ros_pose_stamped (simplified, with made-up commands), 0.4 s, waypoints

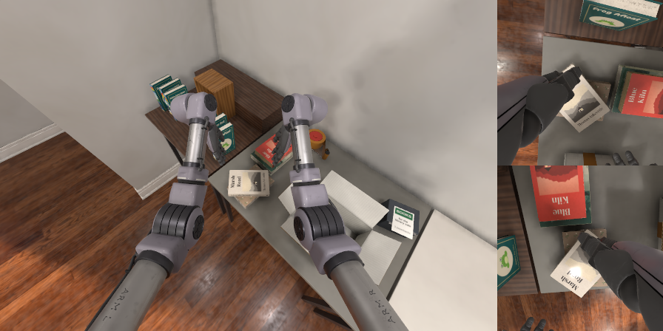R 663 -43 298, 0 92 -40, 0 -40 -92, 29, tips 56 104 75, 30 143 97, 5 153 102, -20 145 98, -44 120 88. L 664 40 299, -1 -91 -40, -1 -40 91, 30, tips 56 -104 74, 30 -143 97, 5 -154 102, -20 -145 97, -44 -123 85. Base. Head 0 58. Camera 229 0 837, 53 0 -85, 0 -100 0
right_pose: {position: {x: 0.6630, y: -0.0430, z: 0.2980}, orientation: {x: -0.837, y: 0.000, z: -0.001, w: 0.548}}
right_gripper: {position: 0.0295}
right_thumb: {thumb_x: 0.0558, thumb_y: 0.1037, thumb_z: 0.0747}
right_index: {index_x: 0.0303, index_y: 0.1433, index_z: 0.0969}
right_middle: {middle_x: 0.0050, middle_y: 0.1531, middle_z: 0.1022}
right_ring: {ring_x: -0.0201, ring_y: 0.1445, ring_z: 0.0978}
right_little: {little_x: -0.0437, little_y: 0.1197, little_z: 0.0885}
left_pose: {position: {x: 0.6641, y: 0.0401, z: 0.2995}, orientation: {x: 0.838, y: -0.006, z: -0.001, w: 0.546}}
left_gripper: {position: 0.0296}
left_thumb: {thumb_x: 0.0555, thumb_y: -0.1037, thumb_z: 0.0742}
left_index: {index_x: 0.0303, index_y: -0.1428, index_z: 0.0971}
left_middle: {middle_x: 0.0050, middle_y: -0.1537, middle_z: 0.1015}
left_ring: {ring_x: -0.0201, ring_y: -0.1447, ring_z: 0.0975}
left_little: {little_x: -0.0445, little_y: -0.1229, little_z: 0.0847}
base: {forward: 0.0000, left: 0.0000, turn_left: 0.000}
head: {pan: 0.000, tilt: 1.012}

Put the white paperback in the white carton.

right_pose: {position: {x: 0.6382, y: -0.0596, z: 0.1586}, orientation: {x: -0.833, y: -0.001, z: -0.001, w: 0.553}}
right_gripper: {position: 0.0298}
right_thumb: {thumb_x: 0.0557, thumb_y: 0.1038, thumb_z: 0.0746}
right_index: {index_x: 0.0306, index_y: 0.1431, index_z: 0.0977}
right_ring: {ring_x: -0.0200, ring_y: 0.1446, ring_z: 0.0977}
right_little: {little_x: -0.0440, little_y: 0.1218, little_z: 0.0854}
left_pose: {position: {x: 0.6395, y: 0.0543, z: 0.1597}, orientation: {x: 0.833, y: -0.004, z: 0.000, w: 0.553}}
left_gripper: {position: 0.0291}
left_index: {index_x: 0.0307, index_y: -0.1429, index_z: 0.0970}
left_middle: {middle_x: 0.0050, middle_y: -0.1529, middle_z: 0.1020}
left_ring: {ring_x: -0.0196, ring_y: -0.1441, ring_z: 0.0978}
left_little: {little_x: -0.0442, little_y: -0.1239, little_z: 0.0840}
base: {forward: 0.0001, left: 0.0000, turn_left: 0.000}
head: {pan: 0.003, tilt: 1.013}
